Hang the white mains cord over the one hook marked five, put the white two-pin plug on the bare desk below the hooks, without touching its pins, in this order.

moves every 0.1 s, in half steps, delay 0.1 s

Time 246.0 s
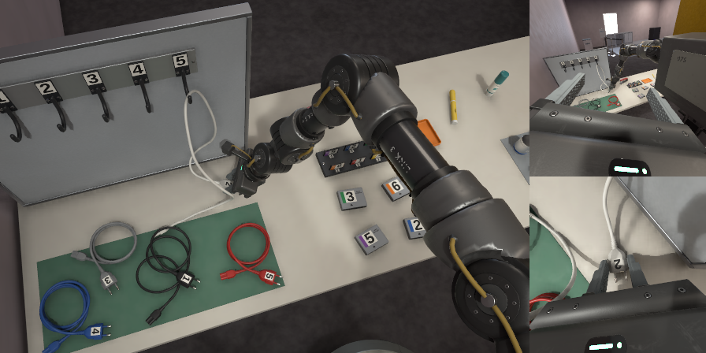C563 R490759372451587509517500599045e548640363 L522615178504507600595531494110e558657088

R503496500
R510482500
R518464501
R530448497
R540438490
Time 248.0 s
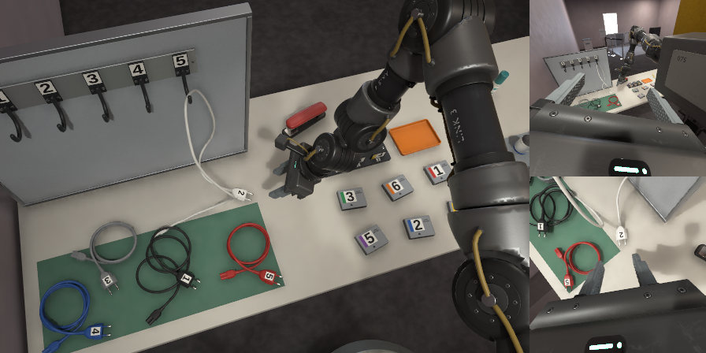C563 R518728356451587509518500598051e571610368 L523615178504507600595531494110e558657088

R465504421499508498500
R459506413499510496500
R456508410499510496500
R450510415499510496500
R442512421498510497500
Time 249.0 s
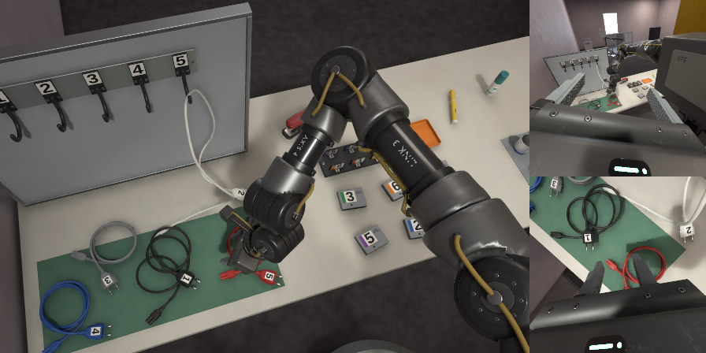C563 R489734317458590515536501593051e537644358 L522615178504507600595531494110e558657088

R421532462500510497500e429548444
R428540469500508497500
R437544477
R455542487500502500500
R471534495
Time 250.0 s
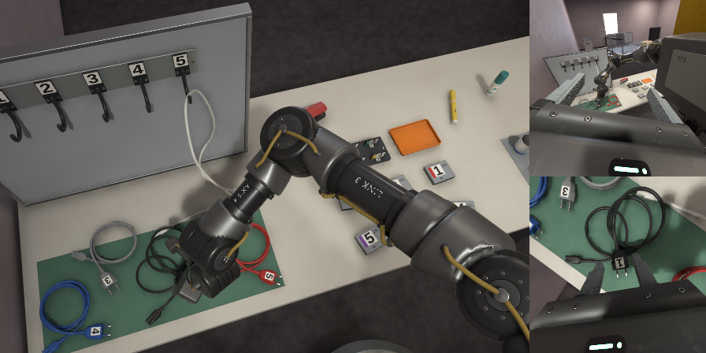C563 R467748308461591517542501591051e523656344 L523615178504507600595531494110e558657088

R500520500500502500500
R501524502502504499500
R501524502
R502524499
R502520499500502500500
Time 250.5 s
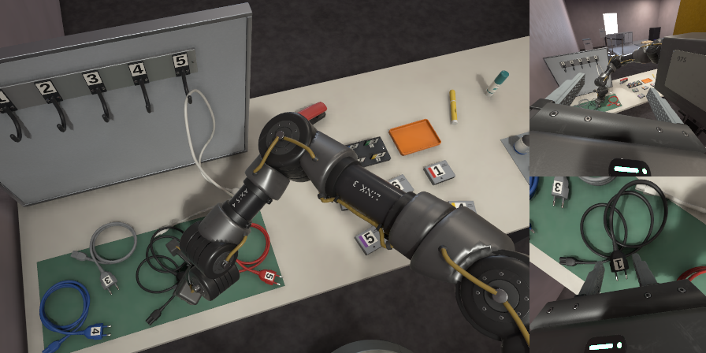C563 R467754308462591519544500590051e523660342 L522615178504507600595531494110e558657088

R500512500
hold
hold
R502498499500500500460
R500498500500500500460
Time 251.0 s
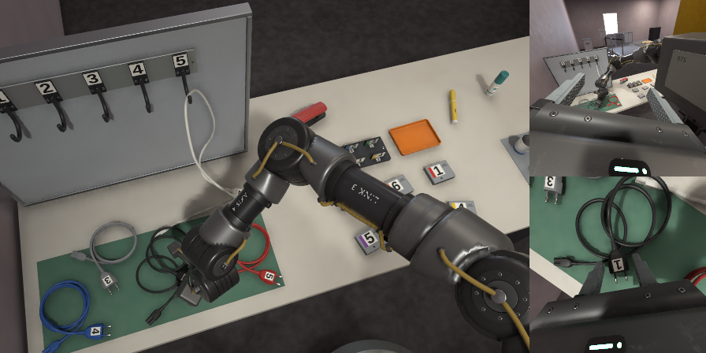C563 R468756308462591519545500590048e523660342 L522615178504507600595531494110e558657088

R500500500500500500460
R500500500500500500466
hold
hold
hold
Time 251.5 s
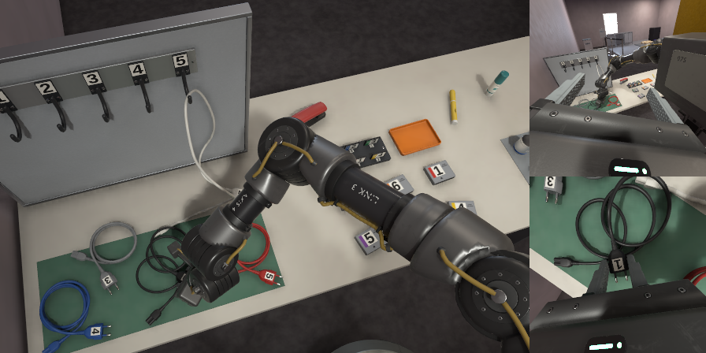C563 R467756308462591519545500590033e523660342 L522615178504507600595531494110e558657088

hold
R502484493501488502500
R503468485502478506500
R504460482502470509500
R504464479500466507500
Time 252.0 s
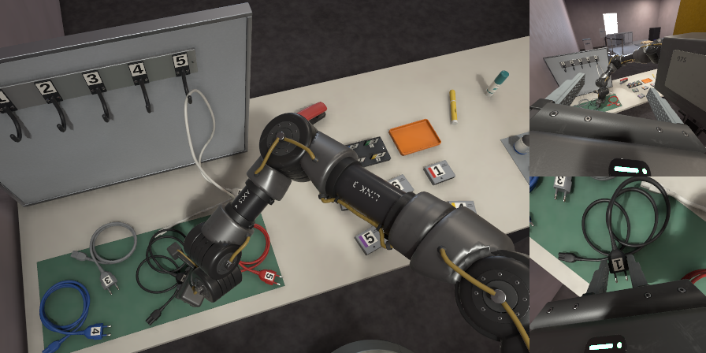C563 R468752306458589516535500594033e525657345 L522615178504507600595531494110e558657088

R503474478501462504500
R503486478502462503500
R503496478501462502500
R504502479498462501500
R504504479498462501500
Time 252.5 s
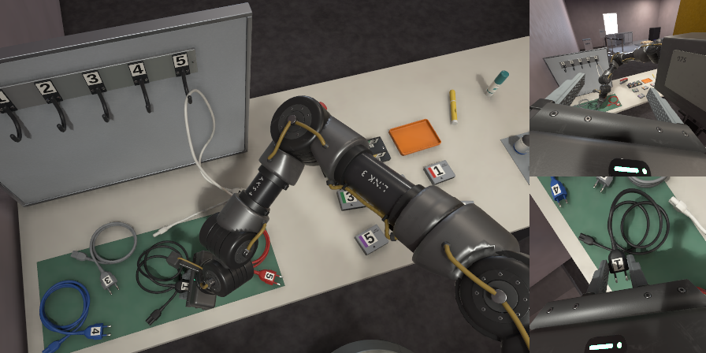C563 R469747300452588499497499600033e529654350 L522615178504507600595531494110e558657088

R505508481500462500500
R507510482499462498500
R505516484499464498500
R505528491500472497500
R508538497500480497500
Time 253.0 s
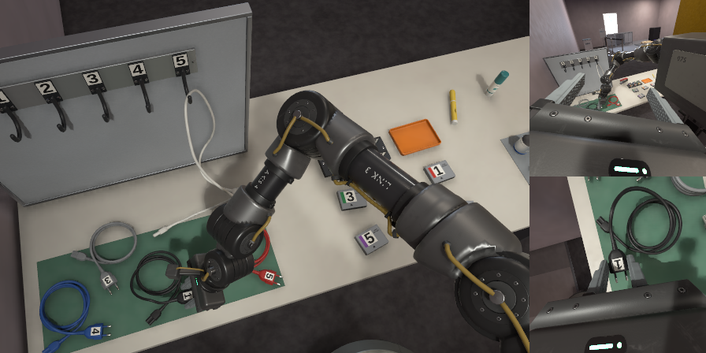C563 R470750295456588485467500594033e530654350 L522615178504507600595531494110e558657088

R505538504
R503534508502502499500
R503522508
hold
hold
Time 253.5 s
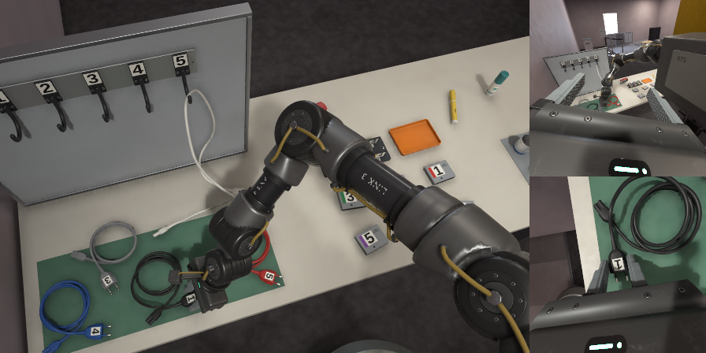C563 R471758296457589483463500593033e530657349 L523615178504507600595531494110e558657088

hold
R500500500500500500500
hold
hold
hold
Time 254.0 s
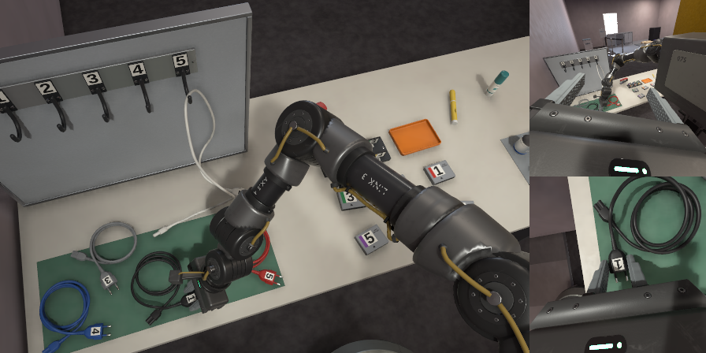C563 R471758296457589484463499593033e530657349 L522615178504507600595531494110e558657088

hold
hold
hold
hold
R500500500500500500517
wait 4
R503486500
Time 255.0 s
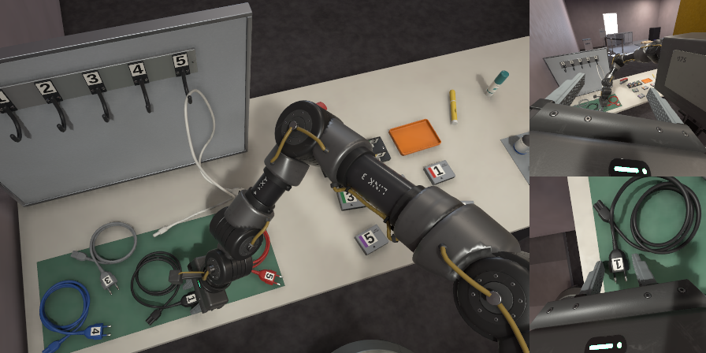C563 R471758296457589484463499593050e530657349 L522615178504507600595531494110e558657088

R507468502
R514446505
R521428501
R529414498
R535410496499500498500
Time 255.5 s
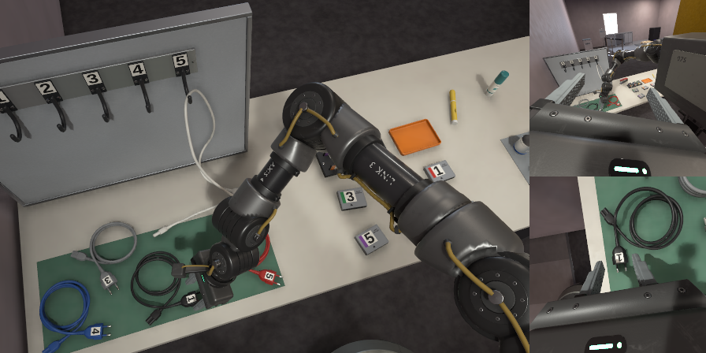C563 R476740297457589484463499593050e534648355 L522615178504507600595531494110e558657088

R538410494
R538414494
R531430494
R520450497
R512472499
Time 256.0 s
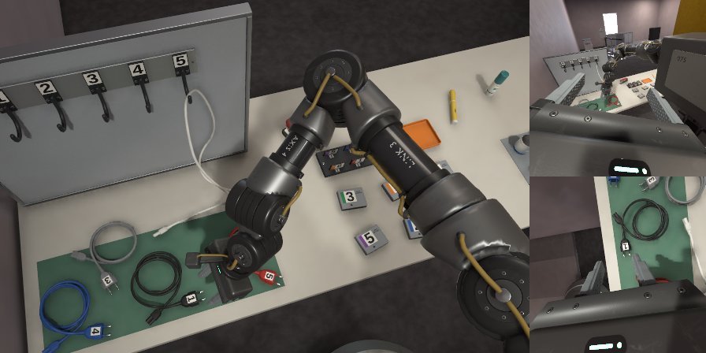C563 R484723296457589483463500593050e540638360 L523615178504507600595531494110e558657088

R504488499
hold
hold
hold
hold
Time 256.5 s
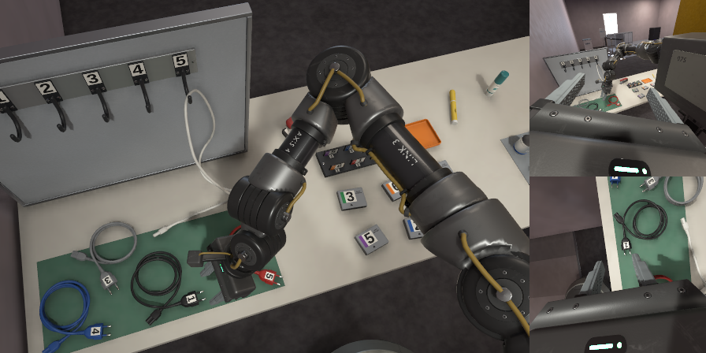C563 R485721296458589483463500593050e540637360 L522615178504507600595531494110e558657088

hold
hold
hold
hold
hold
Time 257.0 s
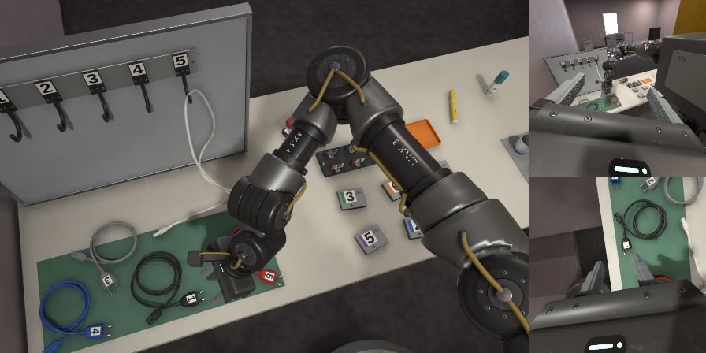C563 R485721296458589483463500593050e540637360 L522615178504507600595531494110e558657088

done
